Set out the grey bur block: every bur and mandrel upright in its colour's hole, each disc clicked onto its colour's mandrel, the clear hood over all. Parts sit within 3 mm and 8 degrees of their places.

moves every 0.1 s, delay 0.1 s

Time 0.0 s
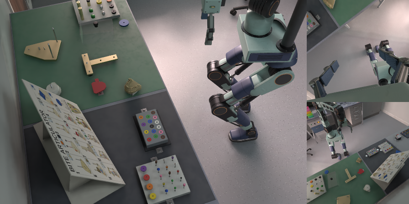C554 R551722503500600500498500600138e615654563

hold
B501501500
B503504500
B506508500
B509513500
B512517500
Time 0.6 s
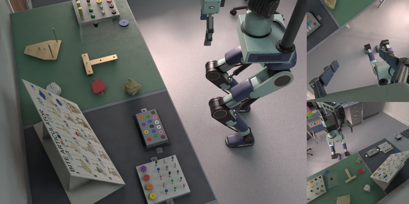C554 R550722500500600500498500600138e613654560

B515520500
B517524500
B519526501
B521529501
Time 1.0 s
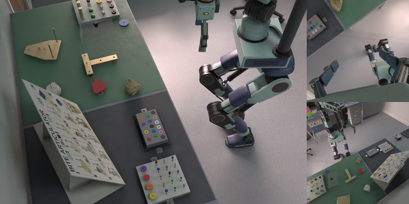C554 R543722491500600499498501600138e606654549

B523532500
B524534500
B526536500
B527536500
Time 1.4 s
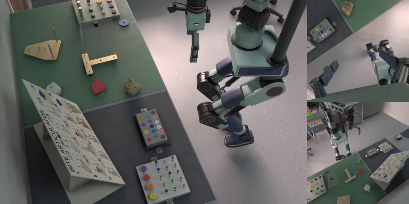C554 R533722476500600500498500600138e595654534

B527538500
B527538501
B527537501
B527536500
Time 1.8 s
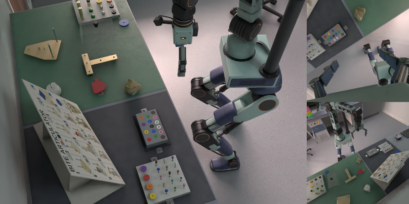C554 R521722459500600500498500600138e583654518

B526536500
B524534500
B523532501
B522531501
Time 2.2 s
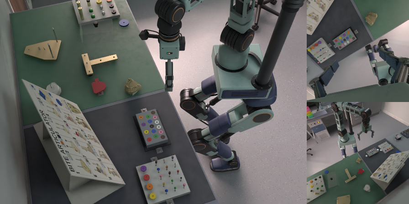C554 R510722444500600500498500600138e573654502

B520528500
B518524500
B515520500
B512517500
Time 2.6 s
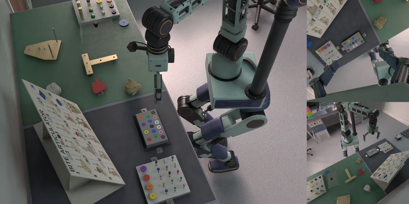C554 R502722432500600500498500600138e565654491

B510514500
B507509500
B504505500
hold
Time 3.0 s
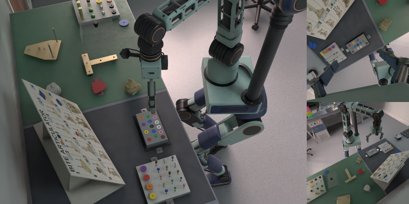C554 R498723426500600500498500600138e562654487

hold
hold
hold
hold
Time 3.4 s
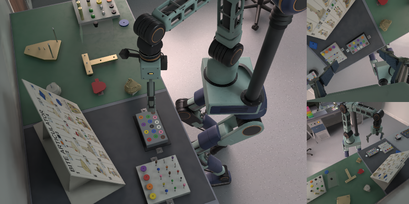C554 R498722426500600500498500600138e562654487

R502504492500499500460
R504509483500497500460
R507516472500495500460
R509520464500493500460
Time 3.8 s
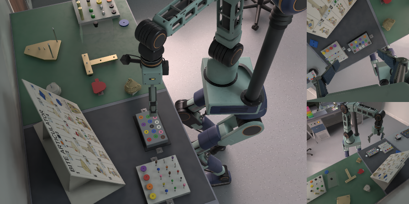C554 R500726419500600500493500600121e560655483

R510523457500491500460
R512525453500489500460
R512525453499488500460
R511526454499488500460
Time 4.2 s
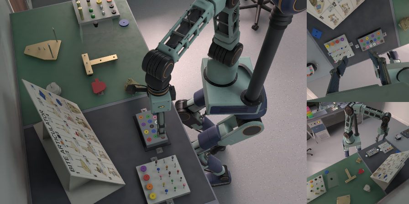C554 R505737400500600500478500597063e554658472

R510532456499491500460
R510537462499494501465
R507539474
R504538484499499500500
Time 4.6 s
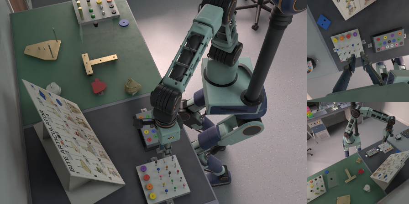C554 R510752384500600500468500595014e549664460

R501529493
R501520498
R500509500
hold
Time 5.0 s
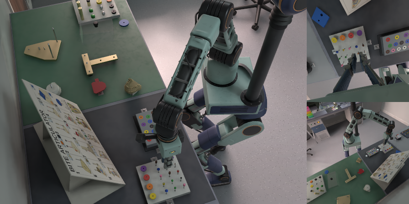C554 R511762382500600500468500595014e547666457

hold
hold
R500506500
R500513500
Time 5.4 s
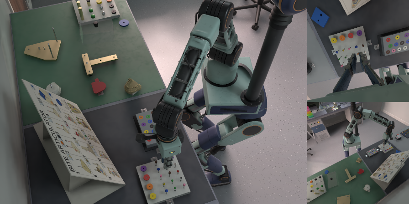C554 R510763382500600499468501595014e547666457

R500514501
R500512501
R500509500
R500507499
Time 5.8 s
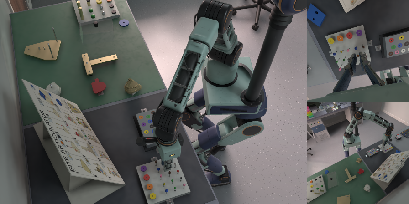C554 R510768382500600499468501595014e546667456

R500504500
R500503500
hold
hold
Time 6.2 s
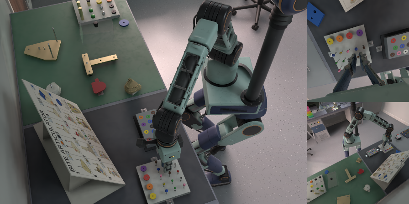C554 R510770382500600499468501595014e546667455

R500500500500500500486
hold
hold
hold
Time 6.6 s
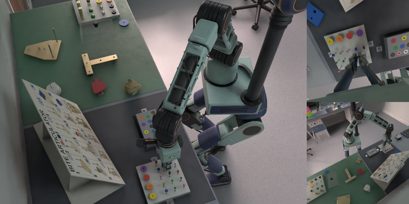C554 R510770382500600499468501595007e546667455

hold
hold
R500498500
R500491500
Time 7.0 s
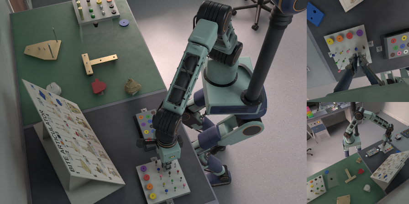C554 R510769382500600499468501595006e546667455

R500482501
R500471501
R499464503
R493468516
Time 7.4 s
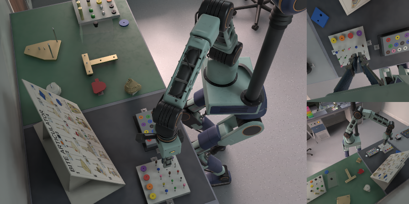C554 R510758382500600499468501595006e548665459

R486476531
R482488543
R481496547
R480500548
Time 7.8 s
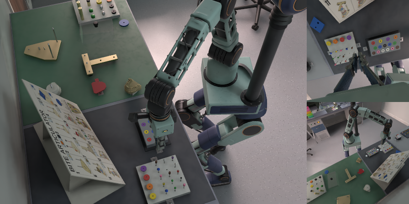C554 R503751399500600499468501595006e550660470

R480500548
R480500548
R480500549
R480500548
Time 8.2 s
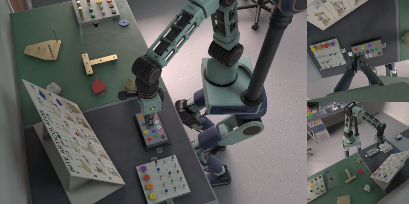C554 R493751420500600499468501595006e553656479

R481501546
R485509537
R490517525
R494518513
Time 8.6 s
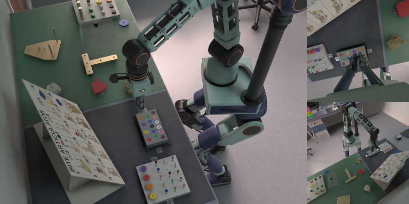C554 R486755436500600499468501595006e553656484

R498515505
R500509500
hold
hold
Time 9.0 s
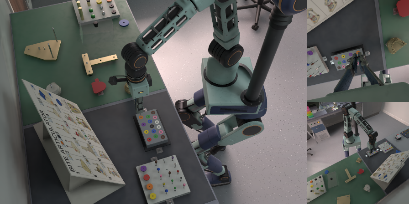C554 R485759437500600499468500595006e552656483

hold
R500504499
R500509499
R500511499
R500510500
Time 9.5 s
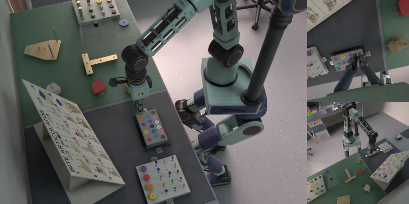C554 R485763437500600500468500595006e551656482

R500510500
R500510500
R500509500
R500508500
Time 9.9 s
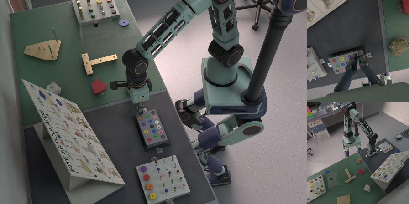C554 R485767437500600499468501595006e549657481

hold
R500501500
hold
hold
R500500500500499500510
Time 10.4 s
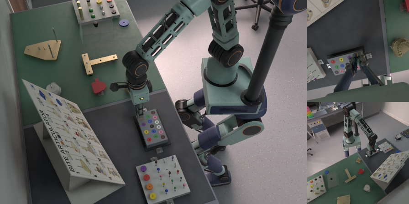C554 R485768437500600499468500595006e549657481

R500500500500499500506
R500500500500500500500
hold
R500495500
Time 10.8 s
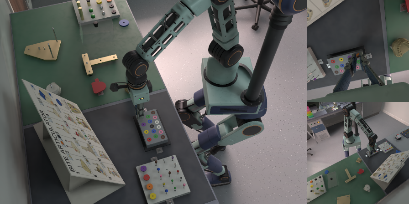C554 R485768437500600500467500595012e549657481

R500485500
R503478495
R508476488
R514482477
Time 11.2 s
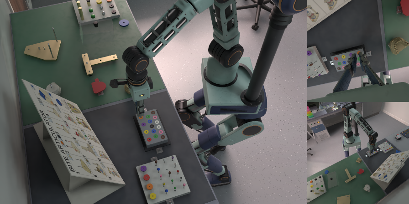C554 R487760434500600499467501595012e552656483

R521492466
R525501460
R525503459
R525502459
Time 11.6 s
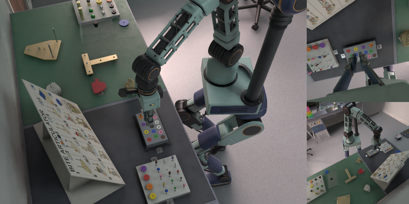C554 R497758419500600500468500595012e553657479

R526502458
R526502458e500505481
R526502458
R523504463
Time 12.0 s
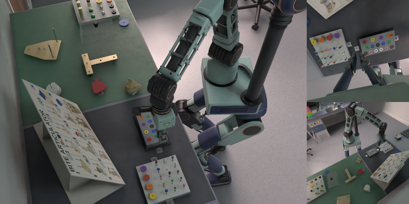C554 R509759401500600500467500595012e553659471

R519507470
R513510480
R506512489
R501510497
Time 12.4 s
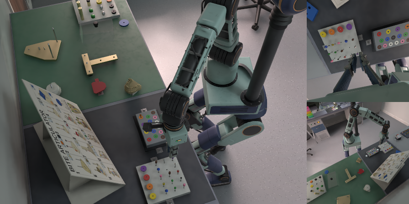C554 R516763391500600500468500595012e552661465

R500505500
hold
hold
R499504500
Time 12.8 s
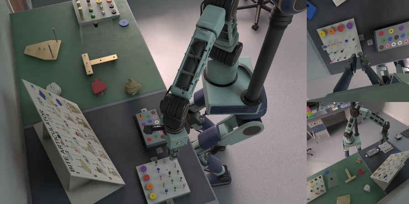C554 R516764391500600500467500595012e551661464

R499509500
R500511500500501500500
R500510501
R500507501
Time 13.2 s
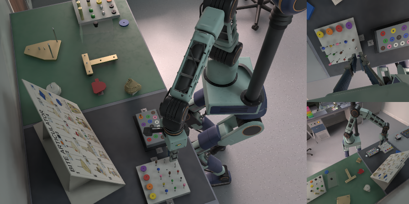C554 R516768391500600500468500595012e551662463

R500504500
hold
hold
R500500500500500500488
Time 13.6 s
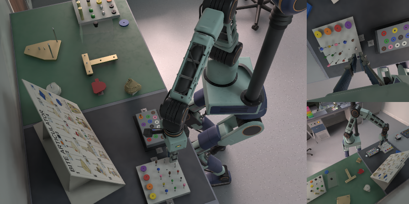C554 R516769391500600500468500595012e550662463

hold
hold
hold
hold
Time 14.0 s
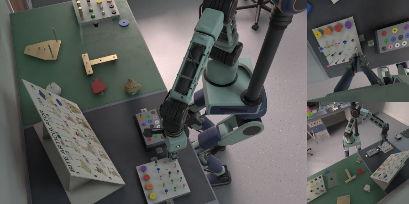C554 R516770391500600500468500595006e550662463

hold
R500499500
R500492500
R500483500
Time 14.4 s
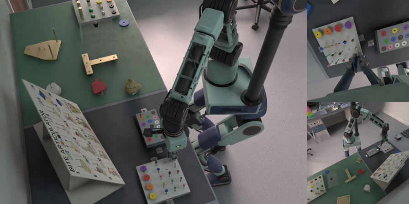C554 R516768391500600500468500595006e551662463

R500472500
R498466502
R491467513
R482474525
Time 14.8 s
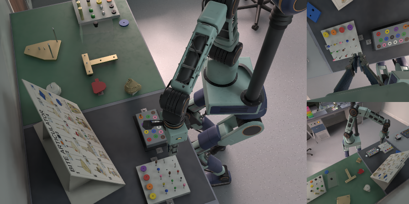C554 R514755393500600499468500595006e553660468

R476486535
R473496540
R472500541
R471500542501499500500
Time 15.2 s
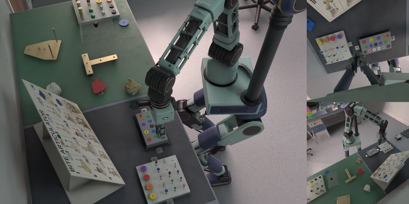C554 R502751409500600499468501595006e554657476

R472500541
R473502539
R479510531
R485517521
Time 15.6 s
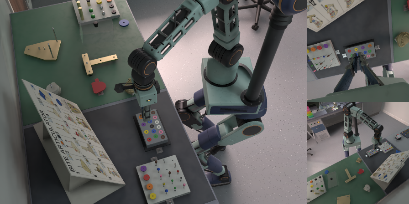C554 R490753426501600499467501595006e553656481

R492519511
R498514503
R501508500
R500503499
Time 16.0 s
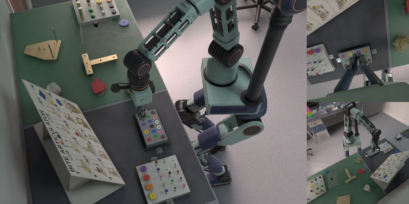C554 R488759428500600500467500595006e551657480

hold
R500500500
hold
R500504500
R500509500
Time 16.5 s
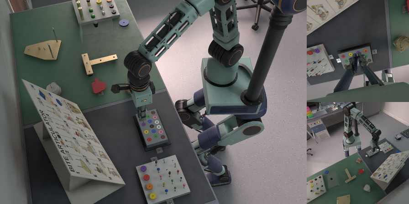C554 R488760428500600500467500595006e551657480

R500511500
R501510500
R501510501
R500510500
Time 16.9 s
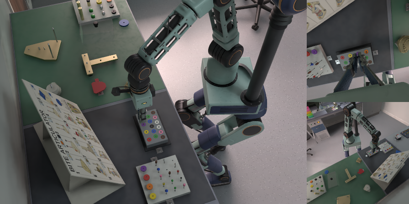C554 R488764428500600500467500595006e550657479

R500510500
R500508500
R500504500
hold
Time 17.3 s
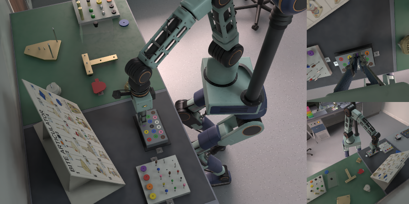C554 R488768428500600500467500595006e548658478

hold
R500500500499501500510
R500500500499501500506
R500500500500500500500
hold
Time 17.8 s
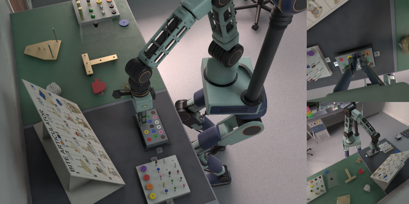C554 R488768428500600499468501595012e549658478

R500494500
R500483500
R502476492
R505477479
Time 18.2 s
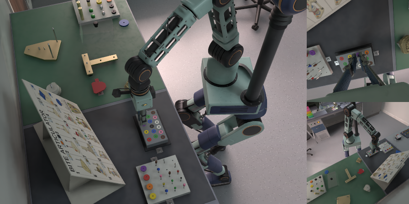C554 R488763428500600499468501595012e550657479

R509485464
R512495454
R514501448
R515502447
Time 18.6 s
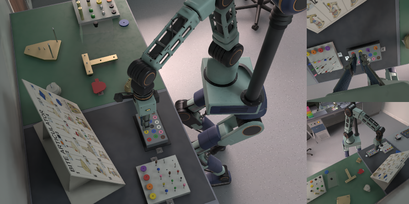C554 R493758412500600500468501595012e548660472

R514502448
R514502447
R514502446e495516467
R514502447
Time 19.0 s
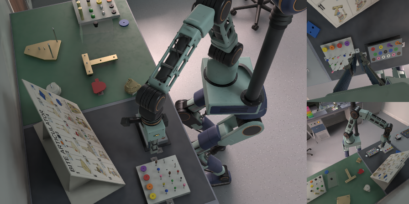C554 R500758389501600500468500595012e545666458

R513504451
R511506457
R509509469
R505512483499500501500
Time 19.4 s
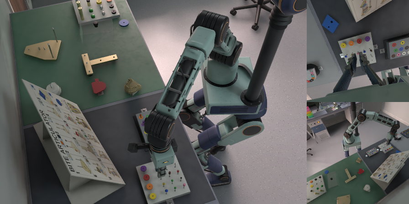C554 R506760368501600500468500595012e543674446

R501511495
hold
hold
hold
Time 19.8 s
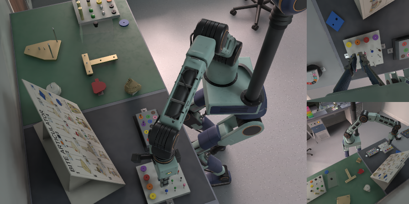C554 R507764366500600499468500595012e543675444

R500500500
R500501500
R500505500
R500509500
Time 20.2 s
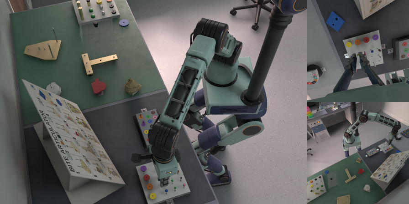C554 R507765366500600499468501595012e543675444

R500512499
R500511500
R500508500
R500504500
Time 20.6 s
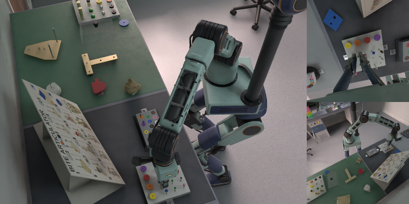C554 R507769366500600499468501595012e543676444

hold
hold
R500500500500500499488
hold
